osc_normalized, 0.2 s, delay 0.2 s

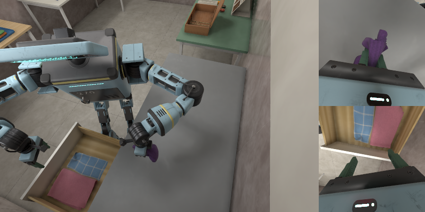R 423 -250 967, 1 -1 -100, 100 0 1, 90. L 440 254 944, -1 1 -100, -97 24 1, 18. Base. Camera 759 333 1792, -57 2 -82, 9 99 -4

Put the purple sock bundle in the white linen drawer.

[0.000, 0.000, 0.000, 0.000, 0.000, 0.000, -0.63, -0.094, -0.261, -0.023, 0.001, 0.022, -0.042, 0.84, 0.000, 0.000, 0.000]
